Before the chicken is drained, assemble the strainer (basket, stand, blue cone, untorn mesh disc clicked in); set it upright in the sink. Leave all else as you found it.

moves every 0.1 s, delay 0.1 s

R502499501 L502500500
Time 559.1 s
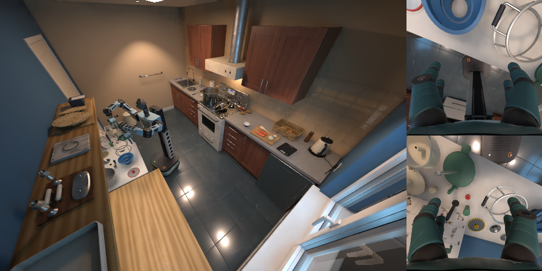C541 R205758602500600500585500447112t519434631i519566631m481566631r481434631e206715677 L272771545500600500415500553112t519566631i519434631m481434631r481566631e346727527

B501503499
B504511496
R502499499 B509522492
B514532489
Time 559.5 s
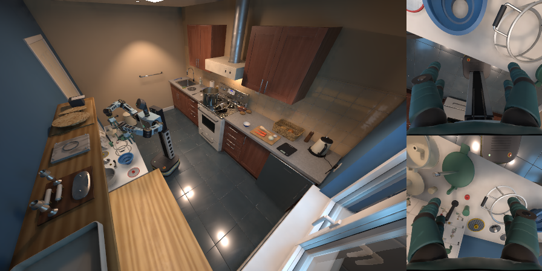C541 R206758601501600500584499446112t519434631i519566631m481566631r481434631e208715676 L273771543500600499416501554112t519566631i519434631m481434631r481566631e347727526

L504500496 B518541486
L502500498 B520549483
B523555481
B525558479
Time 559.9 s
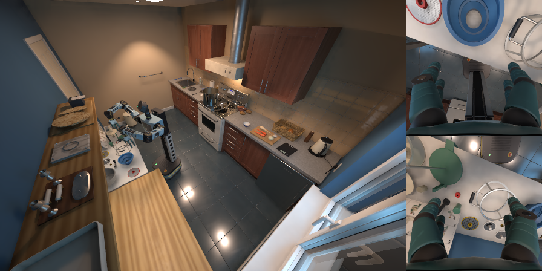C541 R217758588500600500582500442112t519434631i519566631m481566631r481434631e220715665 L281772527500600500418500558112t519566631i519434631m481434631r481566631e353727509

B525559479
B525558479
B524556480
B522552482
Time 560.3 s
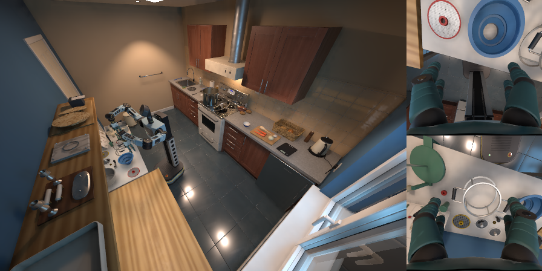C541 R230758571500600500578500437112t519434631i519566631m481566631r481434631e237715649 L290772507500600500422500563112t519566631i519434631m481434631r481566631e360727484

B518545485
B515537487
B511527490
B507517494
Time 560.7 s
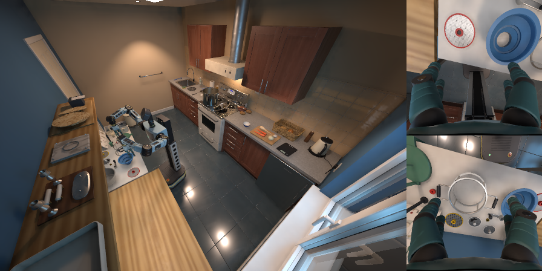C541 R239758558500600500575500434112t519434631i519566631m481566631r481434631e251715635 L296772491500600500425500566112t519566631i519434631m481434631r481566631e365727464

hold
hold
hold
hold
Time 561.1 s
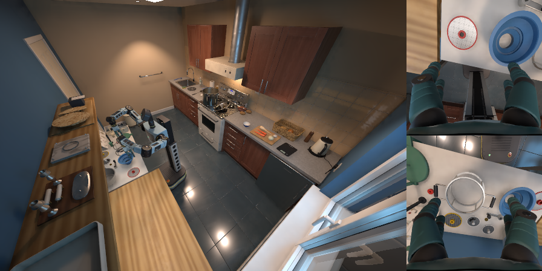C541 R240758557500600500574500433112t519434631i519566631m481566631r481434631e253715632 L296771490500600500426500567112t519566631i519434631m481434631r481566631e366727460

hold
R502499497499501501500t500501500i500499500m500499500r500501500 L502500497t500499500i500501500m500501500r500499500
R497501496496506502500t500512500i500488500m500488500r500512500 L498500491503500503500t500488500i500512500m500512500r500488500
R492503493491514504500 L494499483506500506500
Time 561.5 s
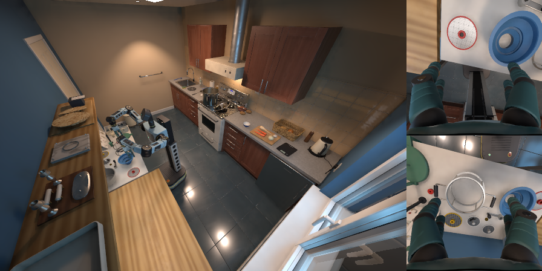C541 R239758557500600499574500433112t519435631i519565631m481565631r481435631e253715632 L296772489500600500426500567112t519565631i519435631m481435631r481565631e366727460

R484506487483524505500t500511500i500489500m500489500r500511500 L488499470510501511500t500489500i500511500m500511500r500489500
R478508481476533506500t500511499i500490499m500490499r500510499 L483499458513501514500t500489500i500511500m500511500r500489500
R473510476469539504500t500511500i500490500m500490500r500510500 L479500448516501517500t500489500i500511500m500511500r500489500
R470511473465542502500t500511500i500489500m500489500r500511500 L477500443517500519500t500489500i500511500m500511500r500489500
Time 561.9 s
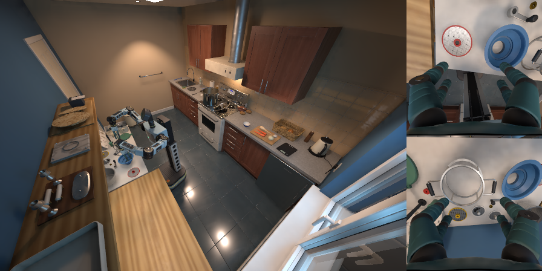C541 R233760552492598482553489416083t519451631i519551631m481551631r481449631e252720635 L291771480489599512427484567084t519549631i519449632m481449632r481551631e370731457

R469513473462541499500t500512500i500489500m500489500r500511500 L478500445516500519500t500489500i500511500m500511500r500489500
R471514472462539496500t500512500i500489500m500489500r500511500e478604501 L481500449514500518500t500489500i500511500m500511500r500489500
R468516466463538488500t500512500i500489500m500489500r500511500e481593490 L484500459512500515500t500489500i500511500m500511500r500489500
R463519460466537479500t500505500i500489500m500489500r500511500e485567480 L488500468509500512500t500488500i500511500m500511500r500489500
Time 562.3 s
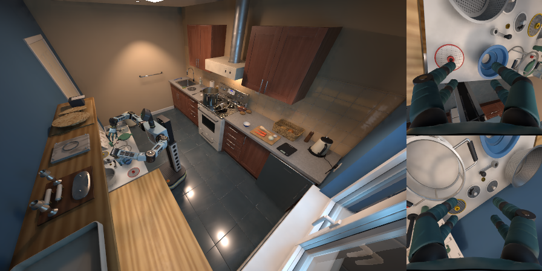C541 R223765543479584451512452413057t519465631i519538631m481538631r481462631e248742641 L284771463470591529433458562058t519536631i519462632m481462632r481538632e374739454

R457523455470535471500t500505500i500494500m500494500r500506500e486553470 L492500480506500508500t500495500i500512500m500512500r500488500
R455526450474532464500t500504500i500495500m500495500r500505500 L497500489t500494500i500505500m500505500r500495500
R454529446477530460500t500503499i500496499m500496499r500504499 Li500505499m500505499r500495499
R456532443480529457500t500508498i500487497m500487497r500513497 Lt500494498i500506498m500506498r500494498
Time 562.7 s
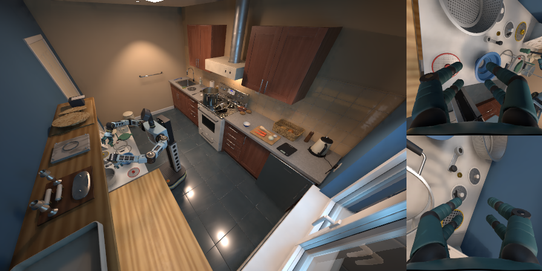C541 R208772528482572433461432438042t519472631i519530631m481530632r481470631e243763632 L281771456463586535437449559038t519527632i519472632m481472632r481528632e374743454

R461535441483529456500t500503499i500496499m500496499r500504499 Lt500499500i500503500m500503500r500497500
R469537439487530456500t500499500i500500501m500500501r500500501 Li500501500m500501500r500499500
R481539437495534461500t500496501i500504501m500504501r500496501
R492541435504538467500t500497501
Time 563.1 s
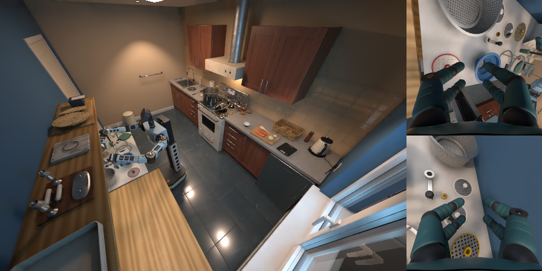C541 R195783509493565425416455468034t519475630i519525631m481525631r481475631e239777611 L280771456462586535437448559033t519525631i519475631m481475631r481525631e374743454

R502541433510541472500
R510541433512542476500
R514539436512542480500
R515536441511540484500
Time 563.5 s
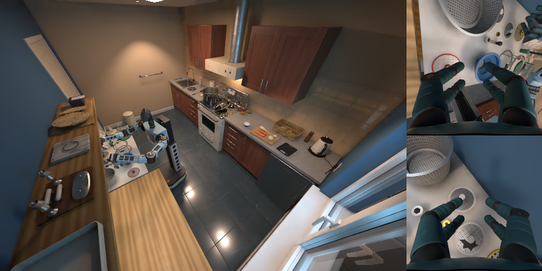C541 R195797488486576437401488507038t519473631i519527631m481527631r481473631e240779588 L280771456462586535437448558034t519525631i519475631m481475631r481525631e374743454

R513530452509534488500
R511522464506527492500
R508513478504517496500
hold
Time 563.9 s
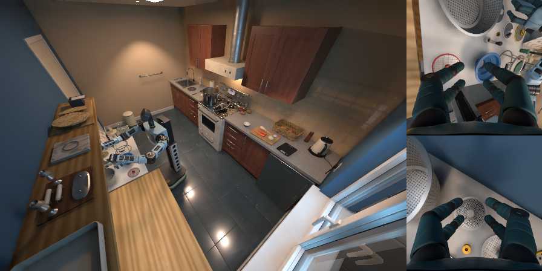C541 R198807472478584451409500541038t519473631i519527631m481527631r481473631e246776568 L280771456462586535437448558034t519525631i519475631m481475631r481525631e374743454

R503502497501504500500
hold
hold
R501500501
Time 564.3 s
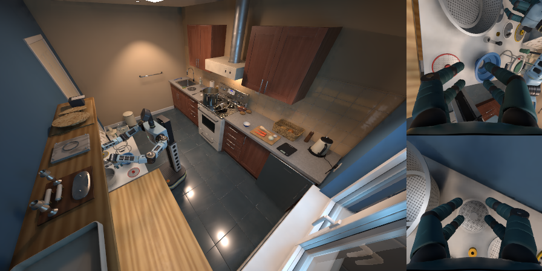C541 R199808471476585453411500546038t519473631i519527631m481527631r481473631e247775564 L280771456462586535437448558034t519525631i519475631m481475631r481525631e374743454

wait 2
L502499502
hold
R501499502
L501499502
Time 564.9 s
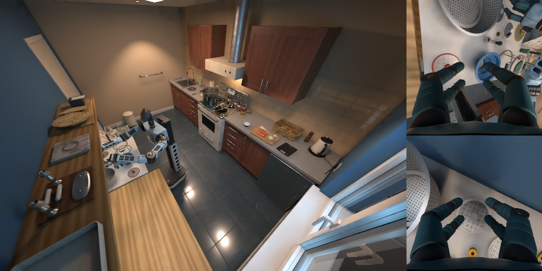C541 R199808471476585453411499546038t519473631i519527631m481527631r481473631e247775564 L281771456462586535437448558034t519525631i519475631m481475631r481525631e374743453

hold
hold
hold
R502510500499500500500
R502521499
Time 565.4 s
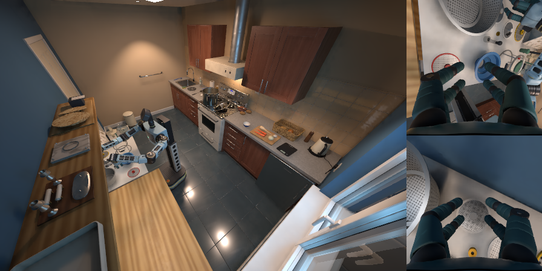C541 R199808471476585453411499546038t519473631i519527631m481527631r481473631e247775564 L281771456462586535437448558034t519525631i519475631m481475631r481525631e374743453

R502528498
R502529499
R502526500
R501522501
